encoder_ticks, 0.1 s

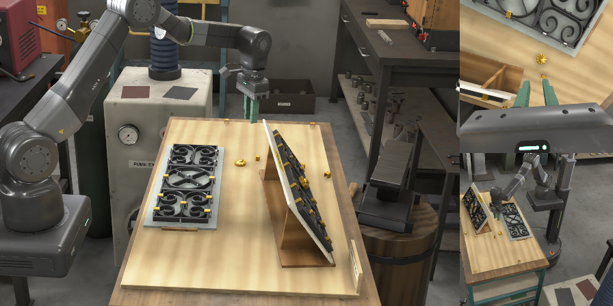R joints -42 52 51 0 78 13, 586 383 173, -1 -1 -100, -48 88 0, 24. Torso joints 501. Base. Camera 577 -1251 858, -3 90 -44, 100 4 3
1572,2638,2628,2048,2931,2197,24,501,0,0,2048

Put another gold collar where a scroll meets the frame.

1566,2692,2560,2049,2946,2305,24,501,0,0,2048
